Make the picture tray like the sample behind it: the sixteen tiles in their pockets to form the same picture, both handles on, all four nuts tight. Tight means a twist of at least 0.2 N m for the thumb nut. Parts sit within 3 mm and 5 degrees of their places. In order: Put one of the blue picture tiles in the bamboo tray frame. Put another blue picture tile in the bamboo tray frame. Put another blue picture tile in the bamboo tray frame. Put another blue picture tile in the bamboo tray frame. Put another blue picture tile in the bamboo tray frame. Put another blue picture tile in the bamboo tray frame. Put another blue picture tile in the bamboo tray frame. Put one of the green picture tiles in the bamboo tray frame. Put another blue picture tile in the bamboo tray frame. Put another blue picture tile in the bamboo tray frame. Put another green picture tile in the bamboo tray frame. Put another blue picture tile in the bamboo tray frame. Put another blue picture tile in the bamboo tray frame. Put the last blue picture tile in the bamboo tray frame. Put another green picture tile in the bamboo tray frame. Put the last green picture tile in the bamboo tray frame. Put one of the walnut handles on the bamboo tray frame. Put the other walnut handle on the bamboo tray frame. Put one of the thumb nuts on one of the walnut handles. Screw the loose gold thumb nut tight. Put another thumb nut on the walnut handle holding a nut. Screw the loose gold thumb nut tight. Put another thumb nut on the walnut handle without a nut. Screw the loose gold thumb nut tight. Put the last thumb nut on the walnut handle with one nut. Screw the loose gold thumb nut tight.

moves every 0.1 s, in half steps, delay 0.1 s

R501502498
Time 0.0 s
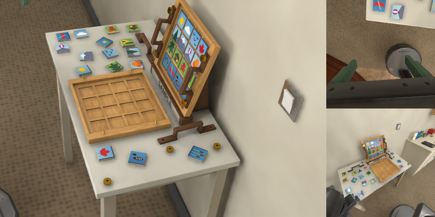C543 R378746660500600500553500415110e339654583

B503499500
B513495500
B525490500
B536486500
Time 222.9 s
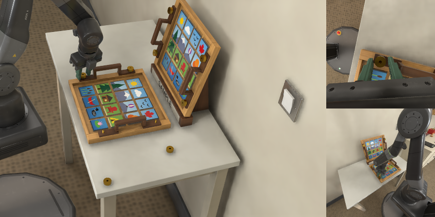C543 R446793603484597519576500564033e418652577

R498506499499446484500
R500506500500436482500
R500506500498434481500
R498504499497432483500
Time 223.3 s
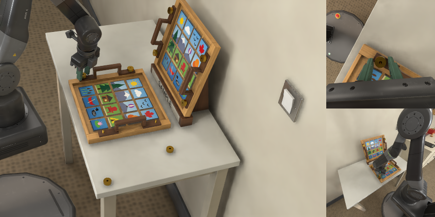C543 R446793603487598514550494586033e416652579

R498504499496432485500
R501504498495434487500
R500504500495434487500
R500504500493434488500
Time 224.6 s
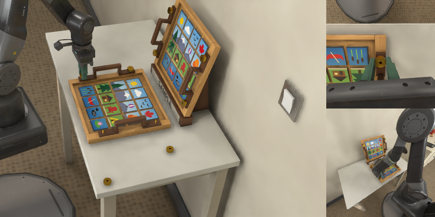C543 R446793603500600500457500590023e411652583

R498506499500596500500
R498506499500610500500
R498506499500610500500
R498506499500610500500
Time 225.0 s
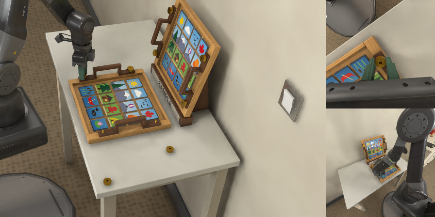C543 R446793603500600500523500597023e411652583

R497506501500612500500
R499506502500612500500
R499506502500612500500
R499506502500612500500
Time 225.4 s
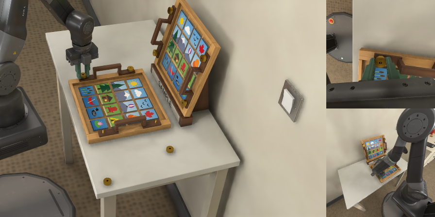C543 R446793603500600500588500547023e411651583

R499506502500612500500
R499506502500610500500
R499506502500610500500
R499506502500612500500
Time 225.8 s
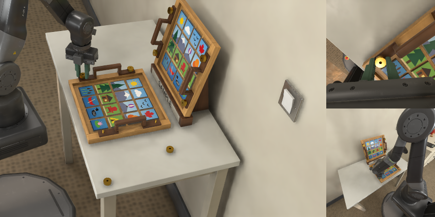C543 R445793603500600500594500465023e411651583

R501506503500612500500
R502506501500612500500
R502506501500612500500
R502506501500612500500
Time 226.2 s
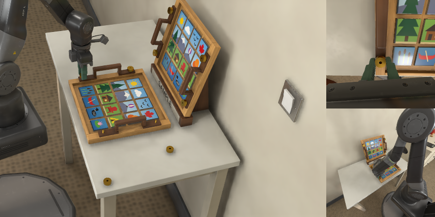C543 R445793603500600500535500406023e411652583

R502506501500610500500
R502506501500610500500
R502506501500612500500
R500506500500612500500
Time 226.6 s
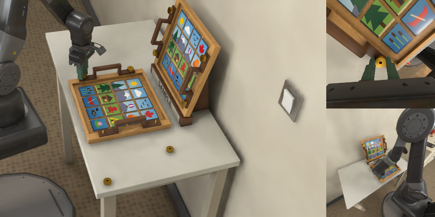C543 R445793603500600500453500412023e411652583

R501506498500612500500
R501506498500612500500
R501506498500612500500
R501506498500610500500
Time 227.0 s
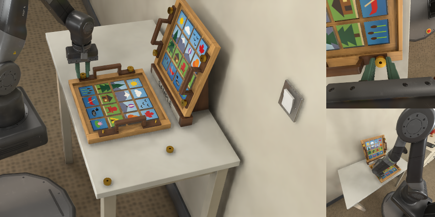C543 R445793603500600500402500478023e411652583

R501506498500602500514
R501506498500564500510
R499504497500524500500
hold
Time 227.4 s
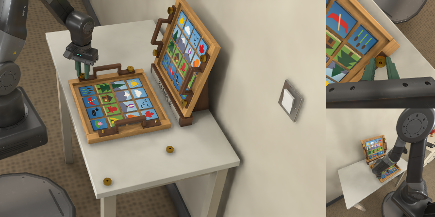C543 R446793603500600500407500537023e411652583

R500504500
hold
R500504500500492500500
R500504500500452500500
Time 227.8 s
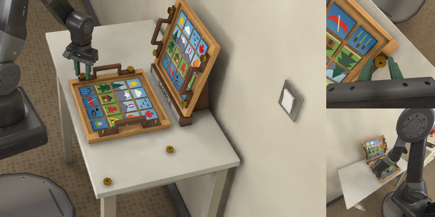C543 R446793603500600500407500537033e411652583

R500504500500412500500
R500504500500394500500
R498504499500390500500
R498504499500390500500
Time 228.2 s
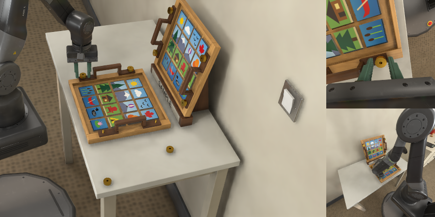C543 R446793603500600500404500472033e411652583

R501504498500390500500
R501504498500390500500
R500504500500390500500
R500504500500390500500
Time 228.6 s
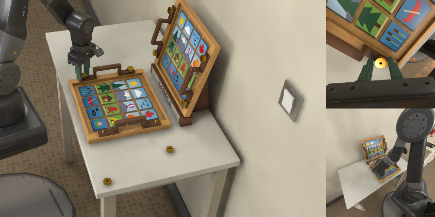C543 R446793603500600500458500409033e411652583

R500504500500390500500
R500504500500392500500
R498504499500392500500
R498504499500390500500
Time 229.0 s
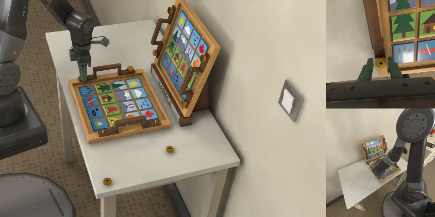C543 R446793603500600500540500408033e411652583

R500504500500390500500
R500504500500390500500
R501504498500390500500
R501504498500390500500
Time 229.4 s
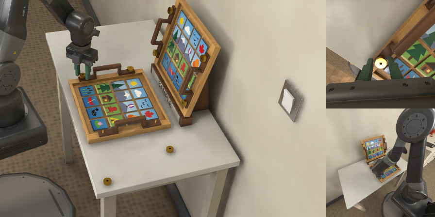C543 R445793603500600500595500469033e411652583

R500504500500390500500
R500504500500390500500
R500504500500392500500
R498504499500392500500
